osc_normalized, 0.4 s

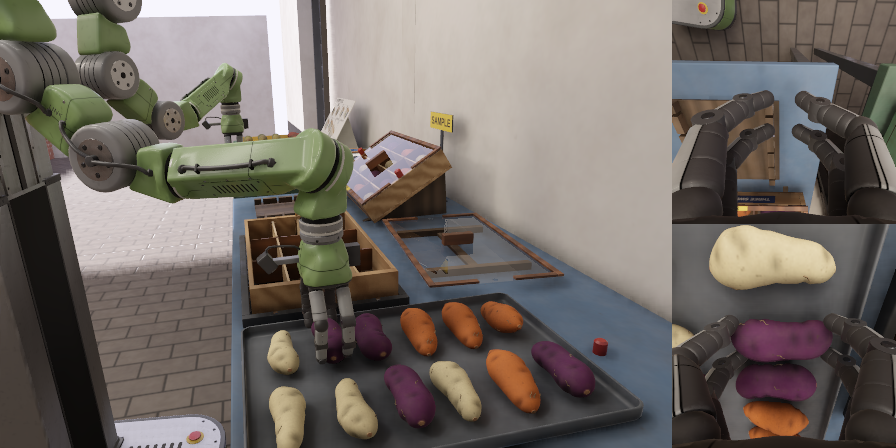R 508 -343 34, 0 0 -100, -16 99 0, 78, tips 19 -50 147, 18 45 147, -18 46 147, -18 -47 147. L 276 539 142, 0 0 -100, -12 99 0, 19, tips 19 17 146, 18 -17 146, -18 -17 146, -18 16 147. Base. Camera 489 -951 398, 6 95 -31, 100 -8 -4

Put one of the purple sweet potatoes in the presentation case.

[-0.006, 0.021, 0.301, 0.000, 0.000, 0.000, -0.01, 0.000, 0.000, 0.000, 0.000, 0.000, 0.000, 0.000, 0.000, 0.000, 0.000, 0.000, 0.000, 0.000, 0.000, 0.000, 0.000, 0.000, 0.000, 0.71, 0.000, 0.000, 0.000, 0.000, 0.000, 0.000, 0.000, 0.000, 0.000, 0.000, 0.000, 0.000, 0.000, 0.000, 0.000]
